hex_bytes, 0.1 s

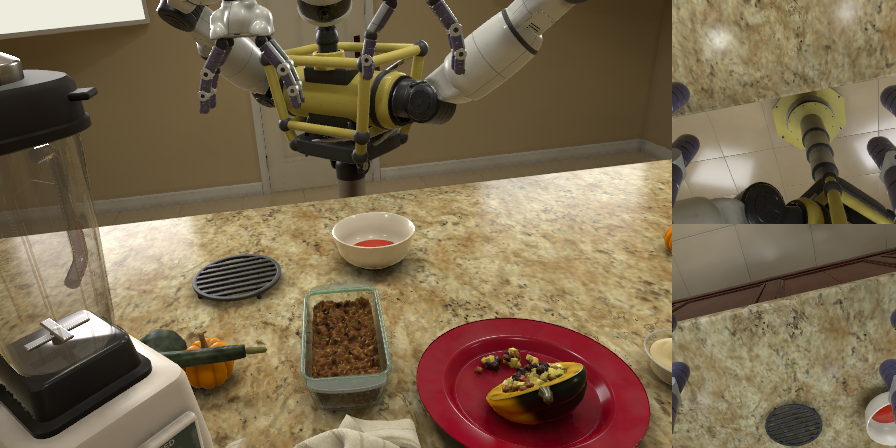R -232 275 1375, 0 100 0, 100 0 -8, 202, tips 29 -117 235, 29 116 235, -29 116 235, -29 -116 235. L 168 210 1322, 0 100 -2, -100 0 8, 186, tips 29 107 236, 29 -105 237, -29 -105 237, -29 105 237. Camera 557, -3 42 91, 100 7 0

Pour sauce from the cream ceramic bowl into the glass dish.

8008018008008008000008008008008008008008008008008008008008F286589D7EB82C7FF13B8008008008007EA8098007EA809800816808
